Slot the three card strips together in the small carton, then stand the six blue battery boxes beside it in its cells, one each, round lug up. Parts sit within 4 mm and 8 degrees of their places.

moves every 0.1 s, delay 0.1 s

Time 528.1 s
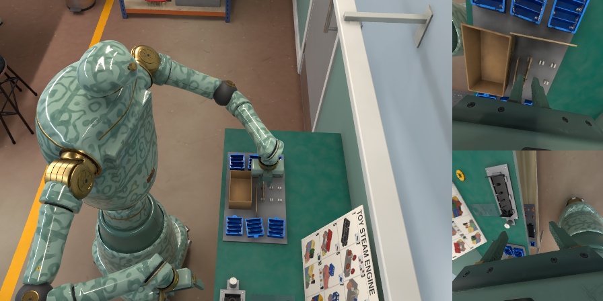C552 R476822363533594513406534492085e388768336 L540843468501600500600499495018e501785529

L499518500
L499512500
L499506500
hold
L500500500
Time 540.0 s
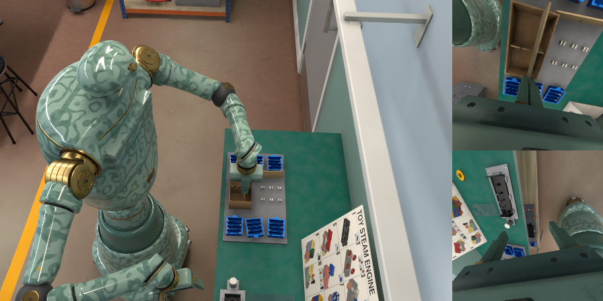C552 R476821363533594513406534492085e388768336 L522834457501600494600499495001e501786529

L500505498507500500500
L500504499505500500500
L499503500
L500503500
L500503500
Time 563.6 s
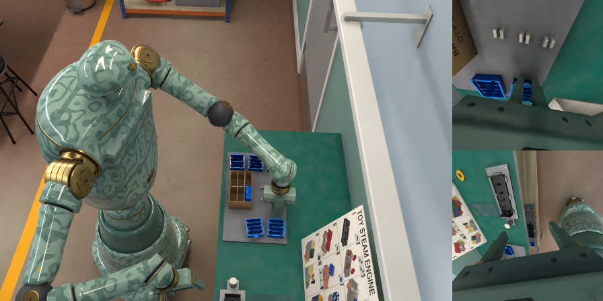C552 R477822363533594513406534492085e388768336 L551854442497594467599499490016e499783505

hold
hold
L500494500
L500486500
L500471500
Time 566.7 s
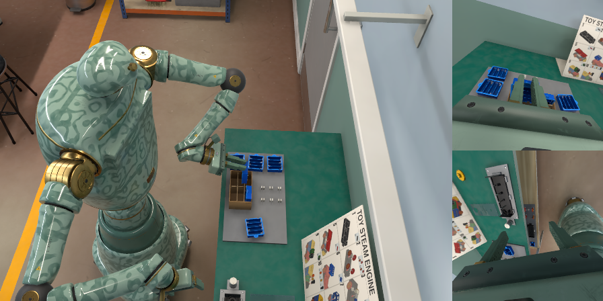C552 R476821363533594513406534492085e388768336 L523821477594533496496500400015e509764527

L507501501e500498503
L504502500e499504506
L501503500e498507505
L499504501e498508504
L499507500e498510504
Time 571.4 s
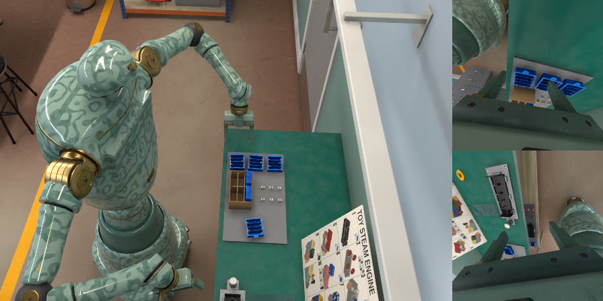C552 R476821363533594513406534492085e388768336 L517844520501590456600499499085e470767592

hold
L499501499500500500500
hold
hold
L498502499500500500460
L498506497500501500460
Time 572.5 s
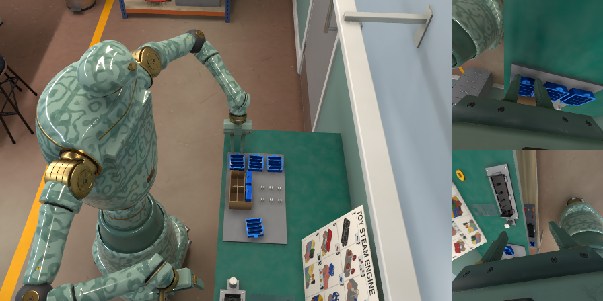C552 R477822363533594513406534492085e388768336 L516853516500590456600499498028e472774589

L499503497
hold
hold
L500500500500500500484
hold
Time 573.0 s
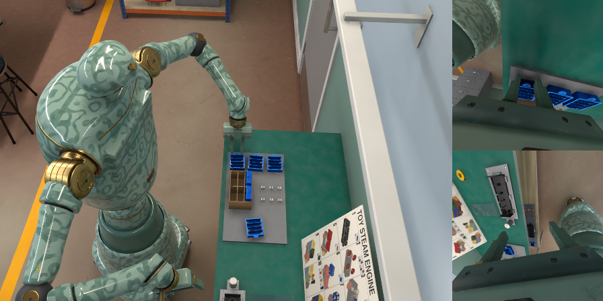C552 R476821363533594513406534492085e388768336 L516855515500590456600499499028e473775588

hold
L500499500500500500495
hold
L500500500500500500495
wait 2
L500495500
L499489500
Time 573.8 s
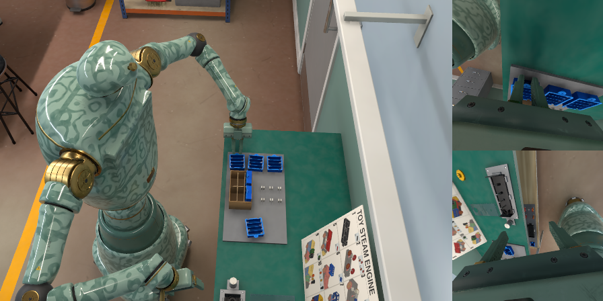C552 R477822363533594513406534492085e388768336 L516854515500590456600499499015e473775588

L499476499501501500500
L499463498503503500500
L498455493508509499500
L496453488515517499500
L496453484523524496500
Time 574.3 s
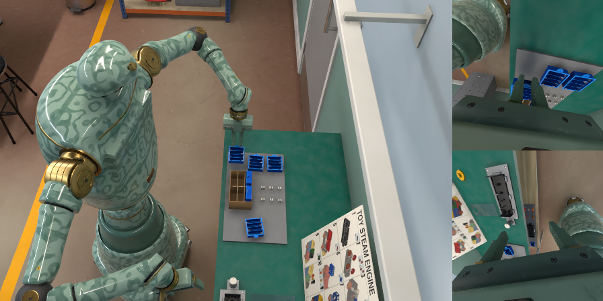C552 R476821363533594513406534492085e388768336 L514835512496595468599499485015e477769588

L497456482528529493500
L499466480529532488500
L501476478529533484500
L502486477526532481500
L503492476524532478500
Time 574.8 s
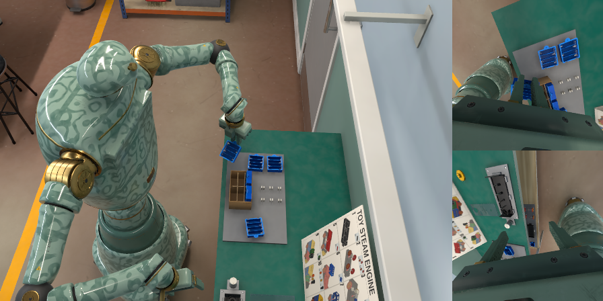C552 R477822363533594513406534492085e388768336 L514819501517597517575499434015e499768564

L504494475521532476500
L504493472517532473500e520485452
L504493470514532471500e516485454
L503493470511532471500e509497462
L502496471507530473500
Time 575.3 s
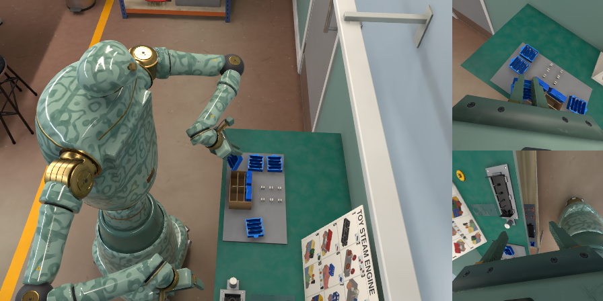C552 R476822363533594513406534492085e388768336 L517816486572567518524500403015e509764539

L501499474503526476500
L499508481501518482500
L499515489500511490500
L499515495500505496500
L500510500
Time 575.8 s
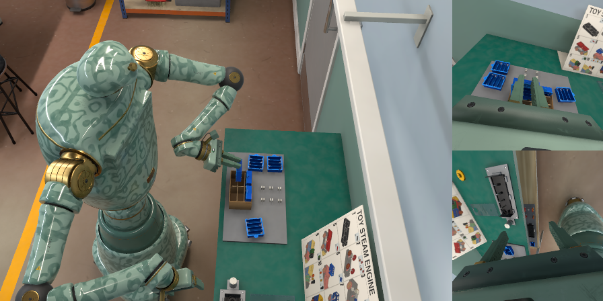C552 R477821363533594513406534492085e388768336 L517820476590543495494501400015e508771533

hold
L500501501500500500500
hold
hold
L502500501
L505501501
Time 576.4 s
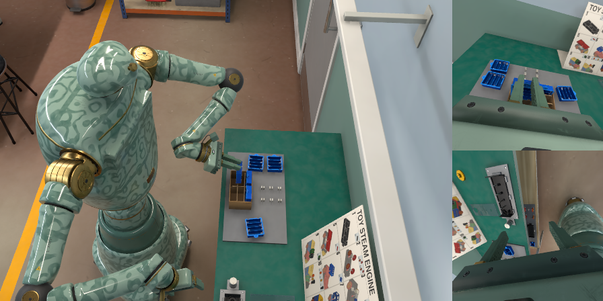C552 R476822363533594513406534492085e388768336 L517821477590543495494501400015e508771533

L506501501500499499500
L504501501
L502502501
L500503501
L499505500e500499495
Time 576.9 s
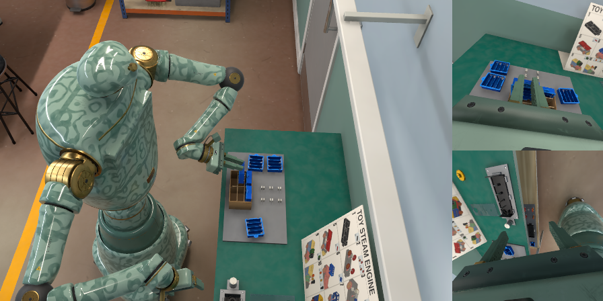C552 R476822363533594513406534492085e388768336 L520822477591542496495501400015e508770533

L500507500e500499496
L500510500e499503496
L499513500
L500516500
L500518500
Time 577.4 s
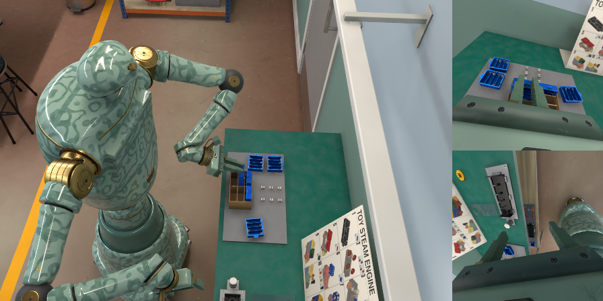C552 R476822363533594513406534492085e388768336 L520828477591542496495501400015e507772530

L500517501500500502500
L500515501
L500510500499500502500e497507503
L499507500e497508506
Le498504503
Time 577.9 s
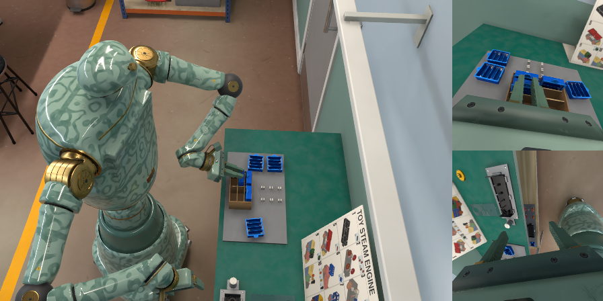C552 R477821363533594513406534492085e388768336 L520836477589544496496501400015e506775530

hold
hold
hold
L500500501
hold
L500499501
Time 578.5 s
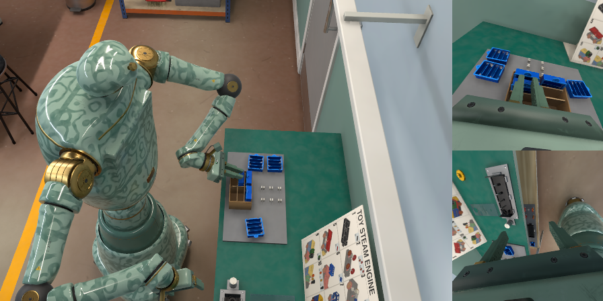C552 R476822363533594513406534492085e388768336 L520837477589545496495500400015e506775530

L500499501500500500511
hold
hold
hold
L499499500
L498495500
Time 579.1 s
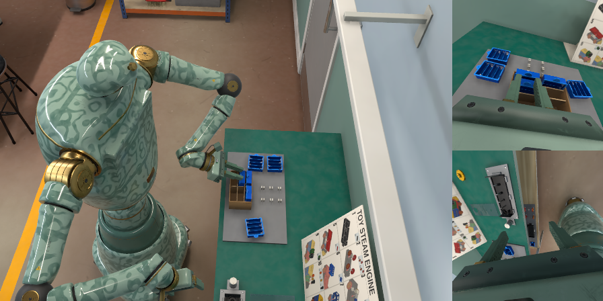C552 R476822363533594513406534492085e388768336 L520836477589545496495500400026e506775531

L496489501
L492479501
L490472502500499501500
L494477508501494506500
L500488515500489512540
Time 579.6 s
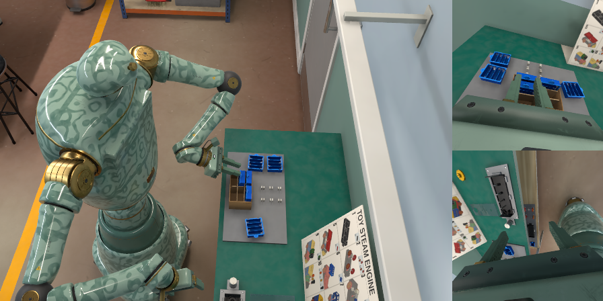C552 R476821363533594513406534492085e388768336 L516827478589546497497500400026e505775536

L507498524498481519540
L512504532496474526538
L513506536492470530500
L513505535488468530500
L512504533485469529500
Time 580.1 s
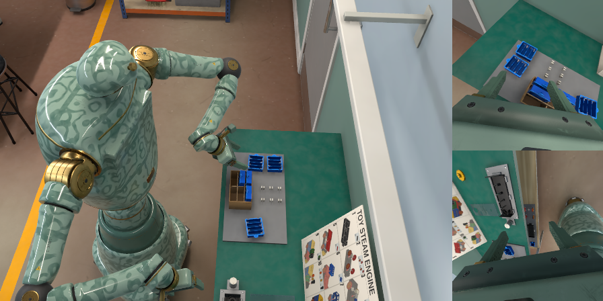C552 R477822363533594513406534492085e388768336 L521827494555580523539499408085e504767552

L513503531482469527500
L514503529478469524500
L514503527475469522500
L515507526473469519500
L517513523472469515500
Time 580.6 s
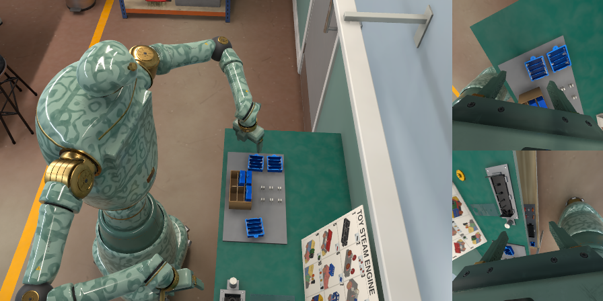C552 R477821363533594513406534492085e388768336 L529830510502600501584499446085e493764574

L517520520473471510500
L516525517475475507500
L512527512482482503500
L507526506489489501500
L502519500
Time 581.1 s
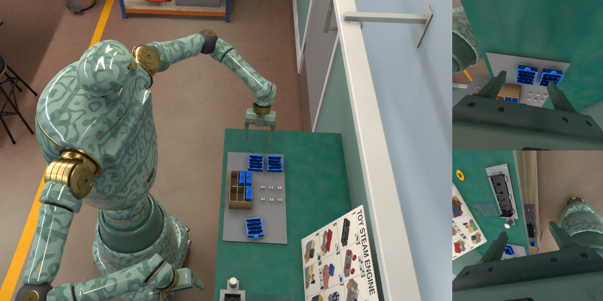C552 R476821363533594513406534492085e388768336 L537841519496591458599498488085e483769583

L499511498
hold
L499502500
L499501500500500500500
hold
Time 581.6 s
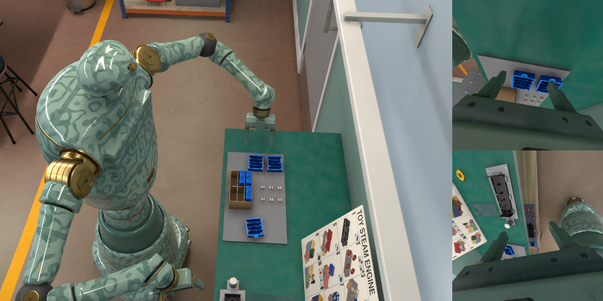C552 R476821363533594513406534492085e388768336 L537846519497590456599498490085e483771582

L499500500500500500460
L498502498500500500460
L497505496500500501461
L496512494
L496518492501500501500
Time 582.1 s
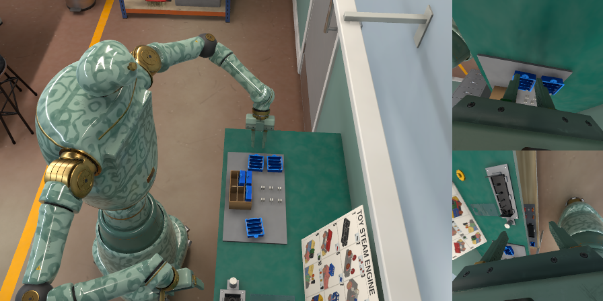C552 R476821363533594513406534492085e388768336 L536847517496590456600499490028e484772581

L497518491
L498514492
L499508495
L500503498
L500500499
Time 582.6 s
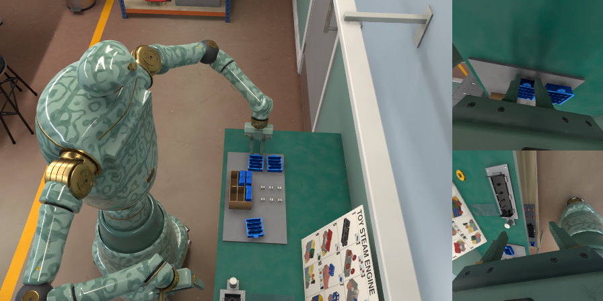C552 R477821363533594513406534492085e388768336 L535855514496590457600500490028e485776578

hold
L499499499500500500484
hold
hold
L500500500500500500494
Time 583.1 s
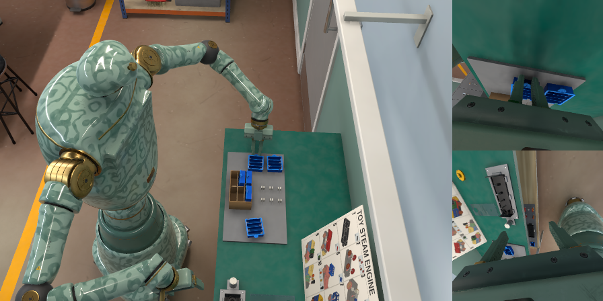C552 R476821363533594513406534492085e388768336 L535855513496590457599500490015e485776577

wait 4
L500494500
L500487500
L500472500e500484508
L499458500501501500500e501478510
L496450496504505500500e503477507
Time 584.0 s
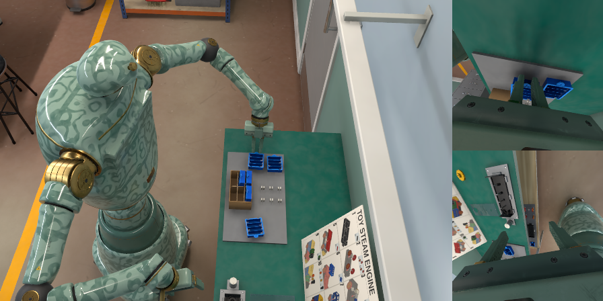C552 R477821363533594513406534492085e388768336 L535846513496590457600500490015e485770581

L493448489509511499500
L487447479519520496500
L483450472527527492500
L483456467530532487500
L484465465531534483500
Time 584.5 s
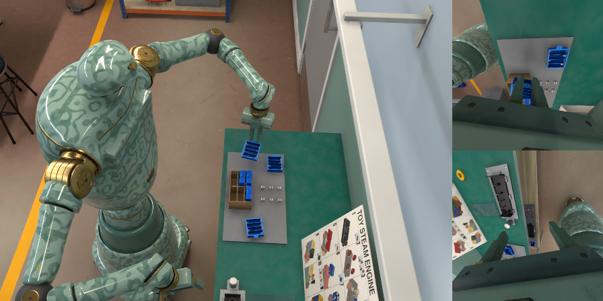C552 R476822363533594513406534492085e388768336 L529819504496599488591499459015e497759570

L485478463530535478500
L486489461526534475500
L488494459522534472500
L488495457518534469500
L488496455513534468500
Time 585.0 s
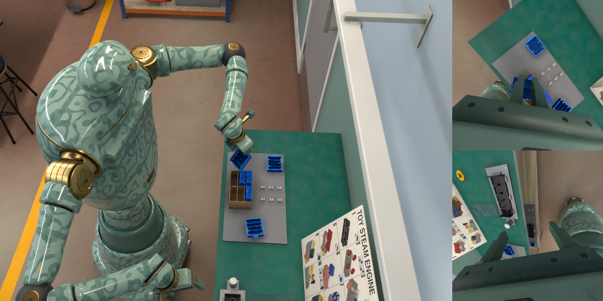C552 R477822363533594513406534492085e388768336 L522811483546585525547500412015e511751535

L487497455510533468500
L488506460505529471500
L490515467502523477500
L492523480500514486500
L496526492500507494500
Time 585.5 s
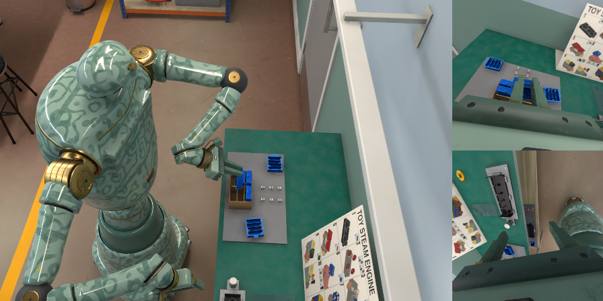C552 R476822363533594513406534492085e388768336 L517814461589546498498501400015e509758511

L499521498
L499513500500500500500
hold
L500501501
hold
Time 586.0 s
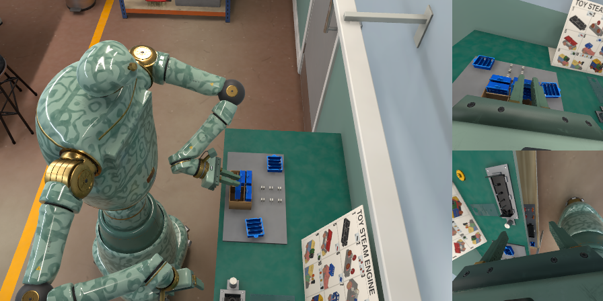C552 R476821363533594513406534492085e388768336 L516822460590543495494501400015e508763510

hold
L503500502
L505501502499500500500
L506501502
L505501502499499499500
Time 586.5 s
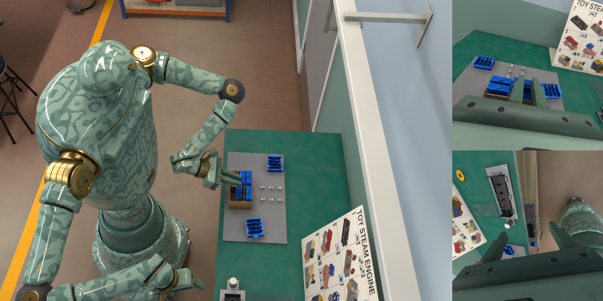C552 R476822363533594513406534492085e388768336 L518822460590544495494500400015e508763512

L502502501
L500503501
L500505500
L500507500
L499510500
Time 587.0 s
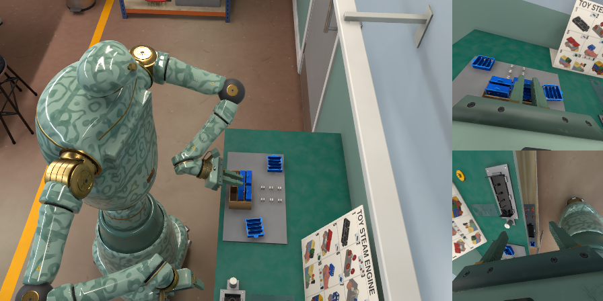C552 R476821363533594513406534492085e388768336 L519824461590543496495500400015e508764511

L500513500
L500516500
L499518501
L500517501500501501500
L500515500500501502500
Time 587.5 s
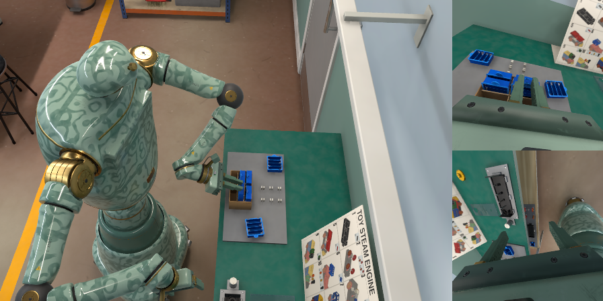C552 R476822363533594513406534492085e388768336 L519833461590543496495500400015e506769510

L500510500500500502500
L500506500500500502500e499507504
L499503500
hold
hold
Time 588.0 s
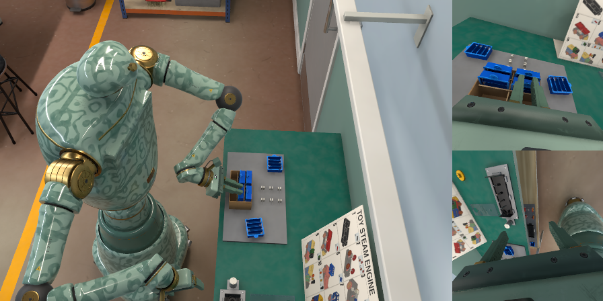C552 R477822363533594513406534492085e388768336 L519837461589545495495500400015e506771511

hold
L500499501500500500511
hold
L500500500
hold
L498497500
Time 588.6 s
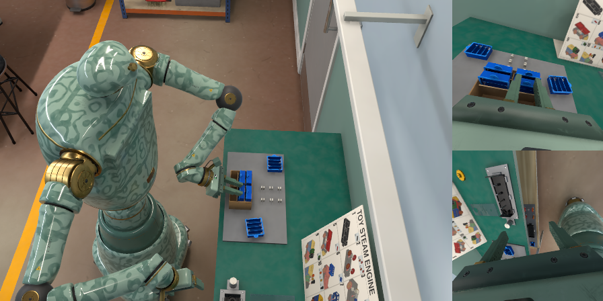C552 R476822363533594513406534492085e388768336 L519837461589545495494500400026e506771511

L497492501
L494483501500499500500
L491473502
L494474507500496504500
L502483516500490510500
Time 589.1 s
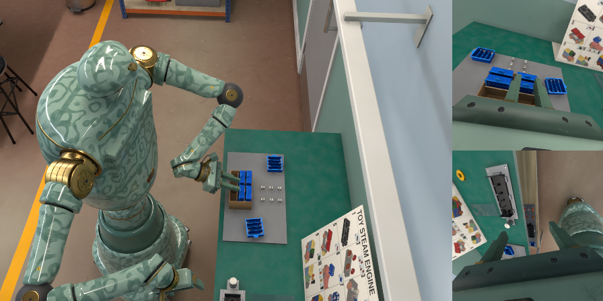C552 R476822363533594513406534492085e388768336 L516827462588548497497500400026e507769514

L512495528499483517540
L520503539497476525540
L524506545493471531540
L524507546489468532525
L524506545485468530500
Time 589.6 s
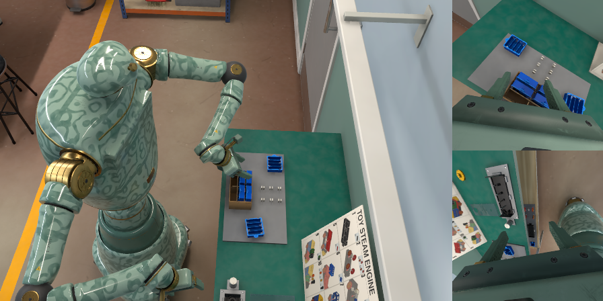C552 R477821363533594513406534492085e388768336 L526828483551583523542499409084e509761538

L524504543482468529500
L525503541478469526500
L526503540475469523500
L528504538472468520500
L530507536470468516500
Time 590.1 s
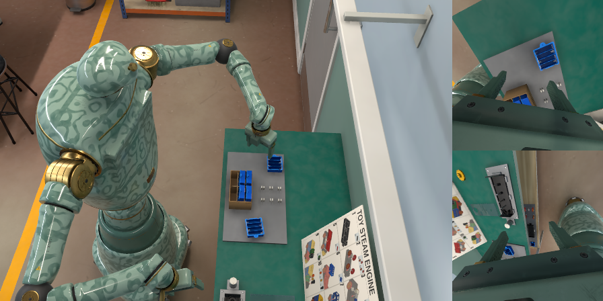C552 R476821363533593513406534492085e388768336 L540831505498600494587499450084e500762565

L530514533470470512500
L530522529471472508500
L525528522476476504500
L516529513485485502500
L507524505492492500500
